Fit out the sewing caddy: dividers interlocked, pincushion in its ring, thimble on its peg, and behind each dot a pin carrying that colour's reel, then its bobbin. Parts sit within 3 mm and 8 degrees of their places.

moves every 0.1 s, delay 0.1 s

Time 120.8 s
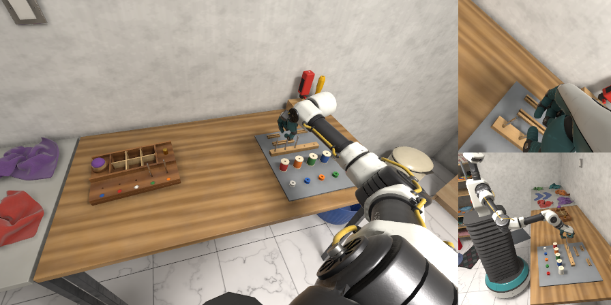C544 R562639418499600500467499594005t518533606i518563608m506543574r490540566l478539560e586593315 E463543

R534504508500506499500
R523503505500504499500
R511502502
R503499500
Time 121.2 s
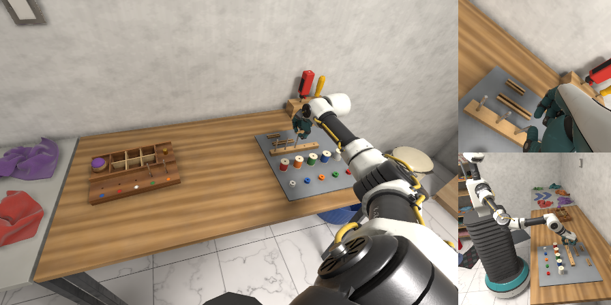C544 R575641421500600500474500596005t518533606i518563608m506543574r490540566l478539560e585591317 E463543

R499498498500500500500
hold
hold
R500504499
R499511498
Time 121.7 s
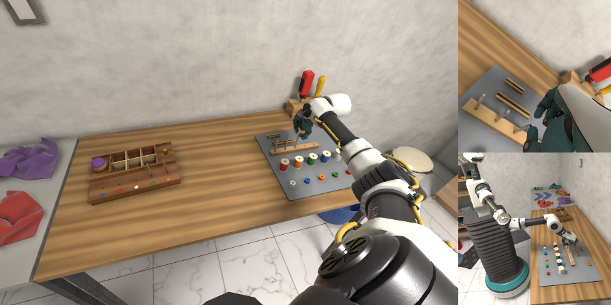C544 R576641421500600499474500596005t518533606i518563608m506543574r490540566l478539560e584591318 E463543

R499516498
R499514498
R499510498
R499505498
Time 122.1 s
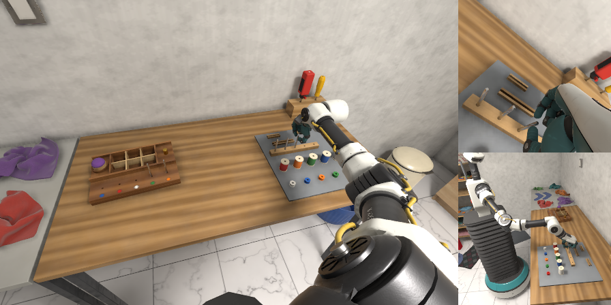C544 R576647421500600499474501596005t518533606i518563608m506543574r490540566l478539560e582594318 E463543

R500501498
hold
hold
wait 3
R499498497
